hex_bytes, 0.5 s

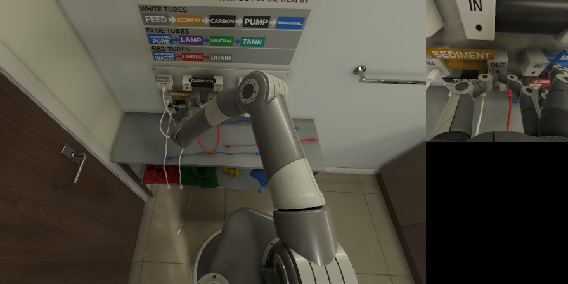R -97 806 687, 8 41 91, 100 0 -8, 0, tips 0 -9 174, 30 109 168, 0 8 177, -30 109 168. Base. Head 22 60. Camera 1780, 0 86 50, 100 0 0

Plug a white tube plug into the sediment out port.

7EF7FF7DF800800800FFF8007028788007828418009678CC80079983C800800800800800
